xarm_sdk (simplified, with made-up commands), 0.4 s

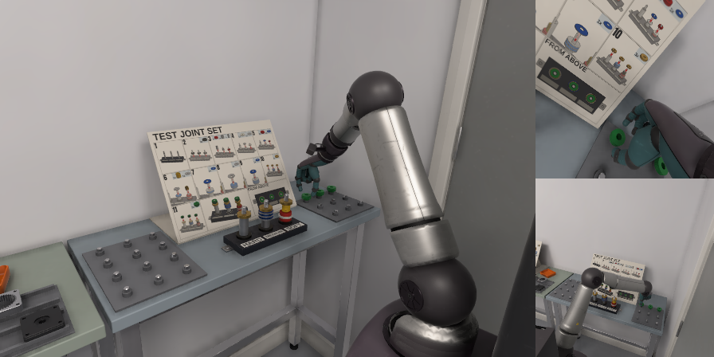R 551 -355 33, 0 0 -100, 98 -18 0, 27, tips 15 18 125, 15 76 125, 6 44 74, -10 40 66, -22 40 59. Base. Camera -28 547 428, 61 -73 -32, -76 -64 3
arm.set_servo_cartesian([550.5, -355.4, 33.0, 179.8, -0.1, 79.7])
arm.set_gripper_position(241)
arm.move_thumb(15.3, 17.5, 124.7)
arm.move_index(15.2, 75.7, 125.5)
arm.move_middle(5.7, 43.8, 74.1)
arm.move_ring(-9.8, 40.4, 66.1)
arm.move_little(-21.6, 39.6, 59.4)
base.move(0.0, 0.0, 0.0)

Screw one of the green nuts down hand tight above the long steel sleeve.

arm.set_servo_cartesian([550.5, -355.7, 16.7, 179.8, -0.1, 79.7])
arm.set_gripper_position(242)
arm.move_thumb(15.1, 17.2, 124.7)
arm.move_index(15.1, 75.6, 125.4)
arm.move_middle(5.6, 43.9, 74.3)
arm.move_ring(-9.8, 40.3, 66.4)
arm.move_little(-21.8, 39.8, 58.8)
